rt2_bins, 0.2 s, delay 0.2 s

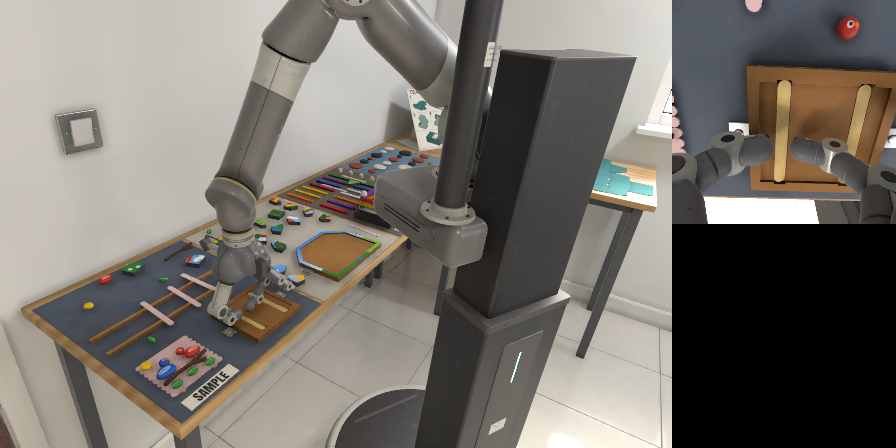R 173 453 826, 1 -1 -100, 48 -88 1, 14, tips 0 -22 158, 30 120 161, 0 16 160, -30 119 162. Base. Camera -552 644 1414, 78 -43 -45, -46 -88 4

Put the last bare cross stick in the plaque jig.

0 128 128 128 128 128 128 232 128 128 128 128 128 128 128 128 128 128 128 128 128 128 128
